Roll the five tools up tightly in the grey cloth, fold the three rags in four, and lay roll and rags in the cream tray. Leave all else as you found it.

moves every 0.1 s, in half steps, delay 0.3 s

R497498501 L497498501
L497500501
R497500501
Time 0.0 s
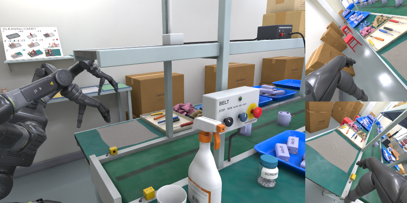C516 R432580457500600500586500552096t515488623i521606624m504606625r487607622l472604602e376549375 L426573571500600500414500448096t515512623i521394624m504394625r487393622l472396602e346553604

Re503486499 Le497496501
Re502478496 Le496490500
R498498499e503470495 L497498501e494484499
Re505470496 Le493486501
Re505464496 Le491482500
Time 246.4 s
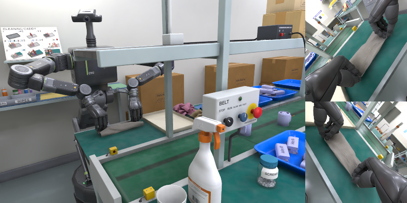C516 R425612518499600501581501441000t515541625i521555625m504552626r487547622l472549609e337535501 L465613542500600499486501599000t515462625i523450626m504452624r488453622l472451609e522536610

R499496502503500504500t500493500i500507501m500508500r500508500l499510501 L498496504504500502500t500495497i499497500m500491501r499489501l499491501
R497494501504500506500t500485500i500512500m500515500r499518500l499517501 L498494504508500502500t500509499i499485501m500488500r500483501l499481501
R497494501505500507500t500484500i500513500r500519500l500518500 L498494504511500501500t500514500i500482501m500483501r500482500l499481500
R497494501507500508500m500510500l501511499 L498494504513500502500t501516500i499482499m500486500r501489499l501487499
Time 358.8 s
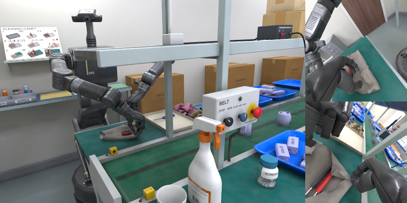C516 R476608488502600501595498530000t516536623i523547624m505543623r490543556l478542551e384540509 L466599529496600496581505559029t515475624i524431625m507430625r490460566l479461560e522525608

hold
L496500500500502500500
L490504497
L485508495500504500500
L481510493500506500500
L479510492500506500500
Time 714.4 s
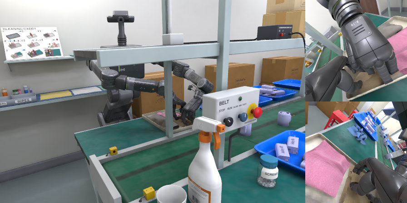C516 R535612545505599491588500547030t515524624i524570626m506568625r490541564l478539558e436549541 L545613527498600503583500555029t515475624i523431625m506431625r490459564l479460558e545548607

R497472501 L498472504i500497500l500500501
R490468502t500499500e494478490 L500470504
R483468503i500501500 L500472504
R472468502 L502476505r500501500
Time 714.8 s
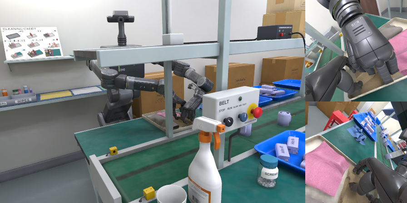C516 R534609545505599491588500547034t515522625i524571626m506572625r490541566l478539560e436548541 L545609527498600503583500555034t515478624i523429625m506428625r490459566l479461559e547547609

R462470503 L502480505
R456468502 L506480505e510486503
R451468504 L505480507
R451468504 L505480507
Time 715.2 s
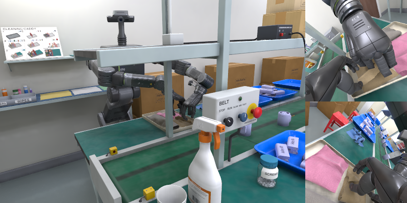C516 R530603546505599490588500547036t515521625i524572626m506572625r490541566l478539560e430543537 L546605528498600503583500555035t515478624i523428625m506428625r490460566l479461559e548545610

R451468504 L505480507
R460474504 L506484505
R470480502 L504488505
R483488503
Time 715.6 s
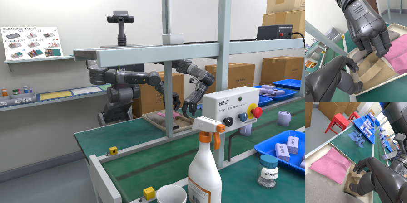C516 R521597546506599490588500547036t515521625i524572626m506572625r490541566l478539560e421540532 L548601529498600503583500555035t515478624i523428625m506428625r490460566l479461559e551543611

hold
hold
hold
L496496503
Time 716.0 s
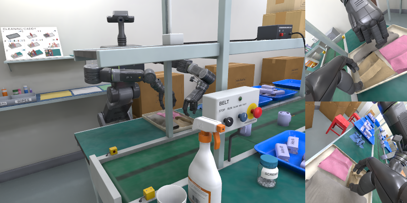C516 R517595546505599491588500547036t515521625i524572626m506572625r490541566l478539560e417539531 L548600529498600503583500555035t515478624i523428625m506428625r490460566l479461559e551542612

Lt500498500i500502500m500503500
L493500501498500499500t500492500i500508500m500508500
L488502501t500489500i500511500m500512500
L480506499t500489500i500511500m500510500
L477506497498500499500t500496499i500502499m500502499
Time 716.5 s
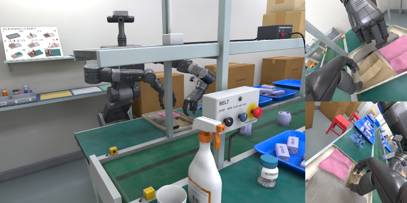C516 R517595546505599491588500547036t515521625i524572626m506572625r490541566l478539560e417539531 L548600529498600503583500555030t515476624i524431625m506431625r490460566l479461559e552542612

L472508497t500501500i500501500m500502500
L472506497497500496500t499500500m499500500
L472508497t500495499i500504500m500504499r500500499
L473508495496500498500t500499500i500501500m500501500r500499500
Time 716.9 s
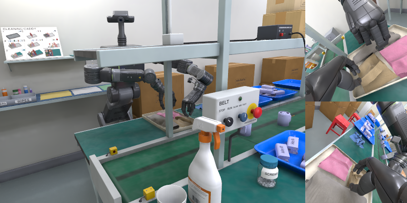C516 R517595546505599491588500547036t515521625i524572626m506572625r490541566l478539560e417539531 L544602528499600502583500555014t515467624i524438625m507439625r490460566l479461559e552544613

L475510496t500499500i500501500
L478512495t501494498i499503499m500503499r500500499l500500499
L485518499t500501500i500500501m500500501r499500500l500501500
L493522501t500495499i500503499m500503499r500500499l500500499
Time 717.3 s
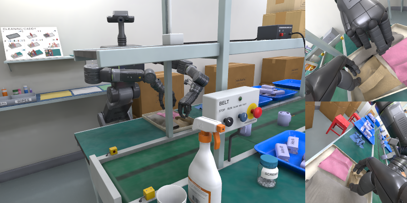C516 R517595546505599491588500547036t515521625i524572626m506572625r490541566l478539560e417539531 L539604527500600500583500555010t515466624i524440625m506441625r490460566l479461559e552545613

L499524502t501491497i499505498m500505498r500500497l501500497
L501524503t500502501i500501500m500499500r500500501l501500501
L505516507i501497501
L512508511t499507503r500500502l500500502
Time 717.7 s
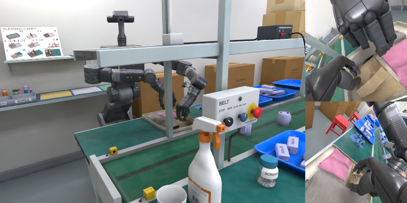C516 R517595546505599491588500547036t515521625i524572626m506572625r490541566l478539560e417539531 L537609526500600500583500555001t515460622i523444624m506444624r490460564l478461558e550548612

L520502513
L521500515
L523498516
L523496516e509492509
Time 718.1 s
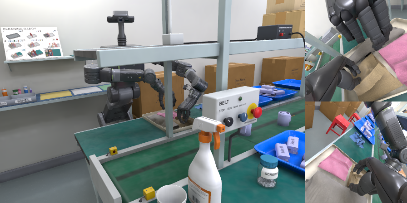C516 R517595546505599491588500547036t515521625i524572626m506572625r490541566l478539560e417539531 L540611528500600500584500555009t515465624i524441625m506442625r490460566l479461559e550549613

L523498516
L523496516
L521496515
L518488514
